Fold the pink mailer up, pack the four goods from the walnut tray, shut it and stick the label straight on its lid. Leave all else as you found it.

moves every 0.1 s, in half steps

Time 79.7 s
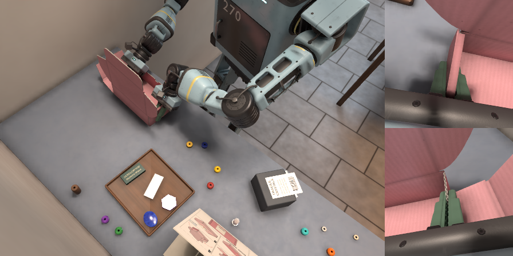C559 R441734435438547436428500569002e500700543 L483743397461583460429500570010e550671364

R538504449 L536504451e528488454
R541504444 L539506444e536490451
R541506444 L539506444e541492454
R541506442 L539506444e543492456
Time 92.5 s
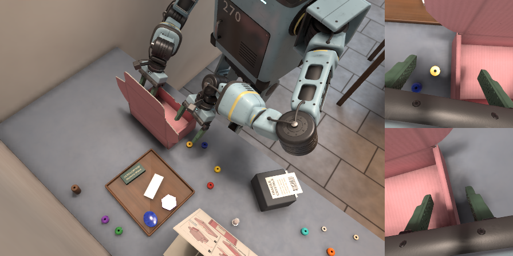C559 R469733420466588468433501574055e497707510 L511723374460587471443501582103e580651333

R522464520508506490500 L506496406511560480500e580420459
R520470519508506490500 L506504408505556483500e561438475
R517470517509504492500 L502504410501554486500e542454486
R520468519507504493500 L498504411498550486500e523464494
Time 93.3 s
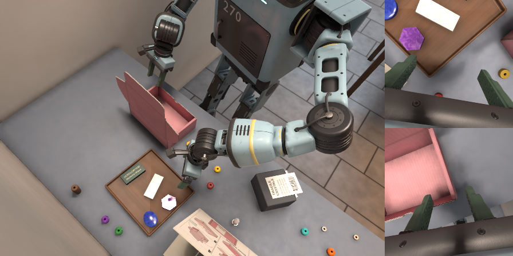C559 R480717429477595481439501579055e495705505 L510726332477597502519503598103e591634327

R527476524508504490500e411444516 L476518445501526484500
R520482521507504493500e427448515 L484516466502516489500
R510492512e465472508 L494510487
R505498503e490492502
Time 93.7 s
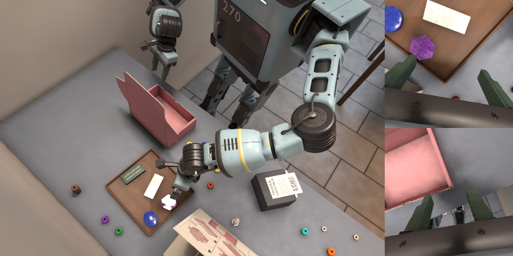C559 R483714432480597485441500581055e481696507 L506728326483598506529500596103e584637329

Re498498500
hold
hold
L500502500500500498500
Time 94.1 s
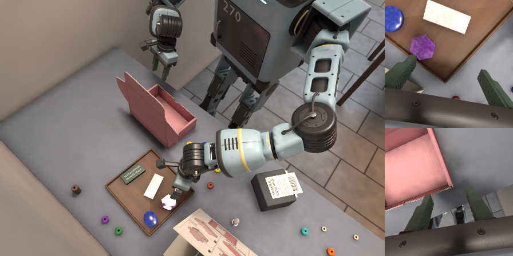C559 R483714432480597485441500581055e481696508 L507728326483598505529500596103e584637329

R500502500 L502502498
R498502498
hold
R500500500
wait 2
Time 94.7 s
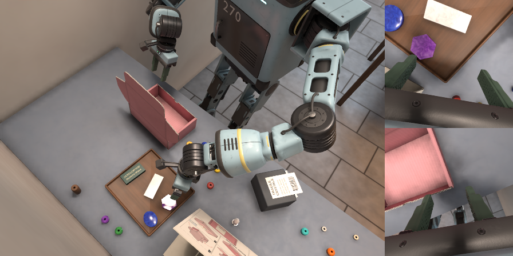C559 R483714432480597485441500581055e481696508 L507728326484599505529500596103e584638330

B504504490
B511509474
B516513462
B517513462
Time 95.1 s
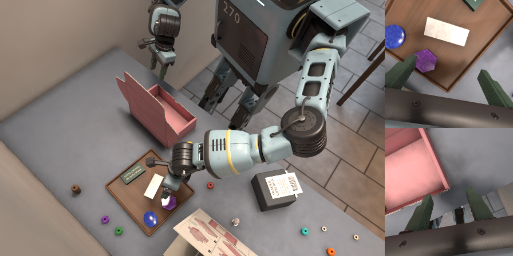C559 R480714433479597486446500584055e483696509 L497728326484599506535500594103e574637324

B512510474
hold
hold
hold
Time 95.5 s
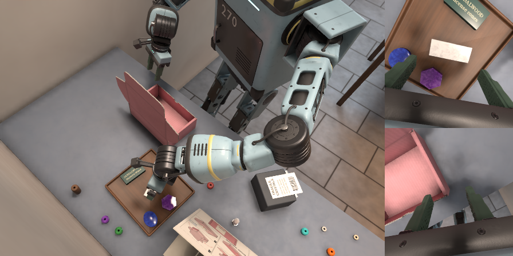C559 R478714433479597488450500587055e484696509 L490728325484599507539500592103e566638320

hold
hold
hold
hold
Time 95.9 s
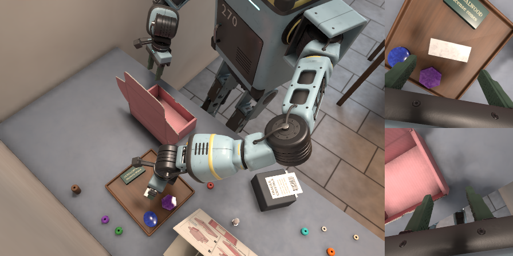C559 R478714433479597488450500587055e484696509 L490728325484599507539500592103e567638321

hold
hold
hold
L485530507
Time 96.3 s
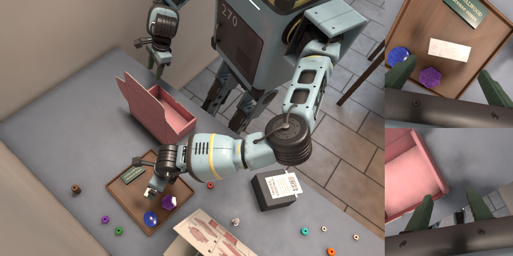C559 R478714434479597488450500587055e484696509 L490728325484599507539500592103e567638321

L472558513
L477566510
L488552502
L498540500
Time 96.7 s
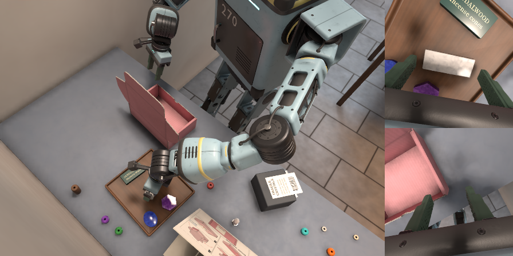C559 R478714434479597488450500587055e484696509 L486739327485599507539500592103e560646325

L500530500
L500516500
hold
L500502500
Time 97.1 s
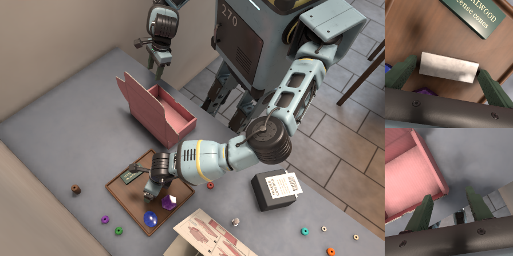C559 R478714434479597488450500587055e484696509 L486745327484599507539500592103e559649326

hold
L500500500500500500497
hold
L500500500500498500497
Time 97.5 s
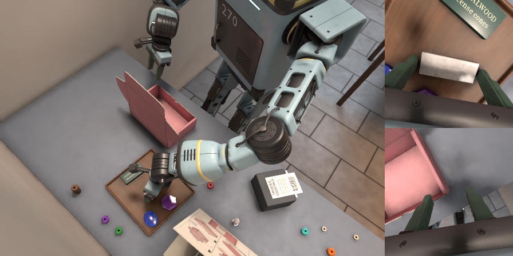C559 R478714434479597488450500587055e484696509 L485745327484599507539500592100e559649326

hold
L500500500500500500497
hold
L500500500500500500497
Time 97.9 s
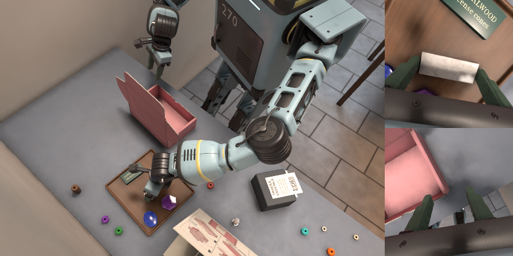C559 R478714434479597488450500587055e484696509 L485745327484599507539500592094e559649326

hold
L500500500500500500497
hold
L500500500500500500497
hold
L500498500
L500484500e501484496
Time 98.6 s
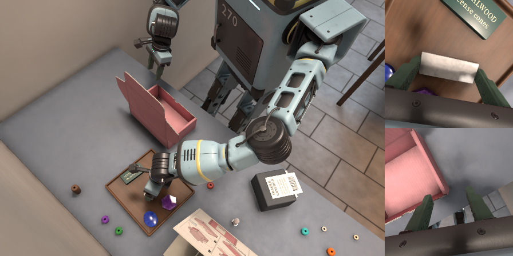C559 R478714434479597488450500587055e484696509 L486744327484599507538500592090e559649326

L500464500e506472491
L504444501e516462485
L515432503502494500500e527454479
L547434512504480501500e555448466
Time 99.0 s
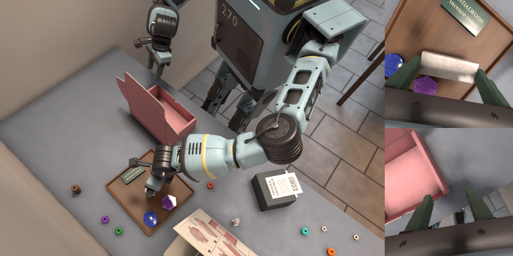C559 R478714434479597487450500587055e484696509 L488732328484598507535500594090e563641323

L579442523508468501500e582448459
L596450536510460498500e589456464
L594456550509456496500e583464473
L579464569509456492500e558474486
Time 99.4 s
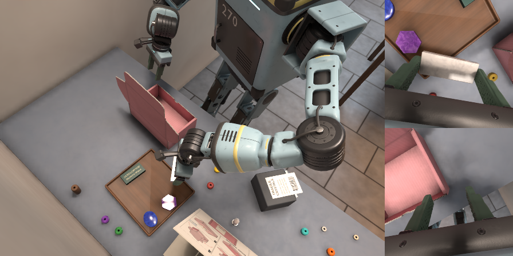C559 R478714434479597488450500587055e484696509 L505722335482598508509494599089e581631315

L562468587508456490500e528480495
L534474600505460491500e487484504
L511486610500462490500e448492513
L487490612497462492500e415496525
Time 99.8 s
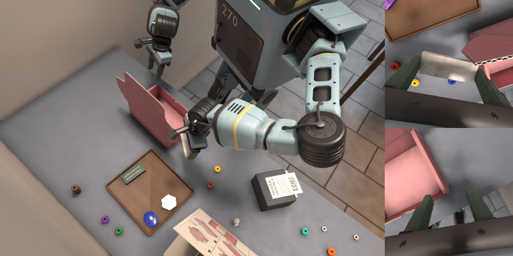C559 R478714434479597488450500587055e484696509 L513716359487599505475492596089e579628316

L475496610497464494500e401500536
L469504609495464497500e391508548
L464508608494462499500e388514558
L460512607492460503500e391522570
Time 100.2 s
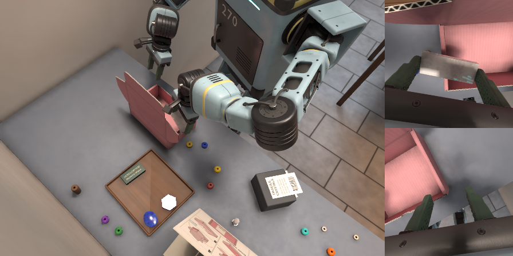C559 R478714434479597488450500587055e484696509 L506718382489599496449497586089e556629326

L463516602491458504500e400528579
L471516578493464505500e425526570
L481518554495474505500
L492514526498486502500
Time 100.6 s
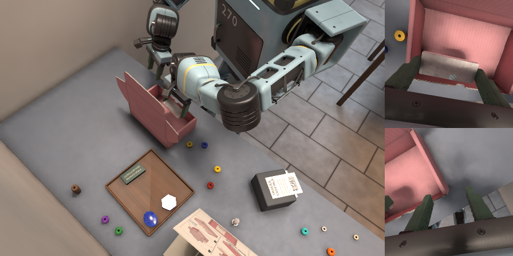C559 R478715434479597488450500587055e484696509 L500721398488599488430500572089e539635340

hold
L500500500
hold
L500506500
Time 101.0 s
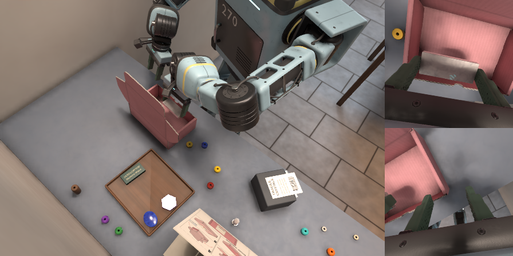C559 R478714434479597488450500587055e484696509 L500722398487598488430500571089e538635341

L500530498
L502558498
L502570498
L500570498e495540515
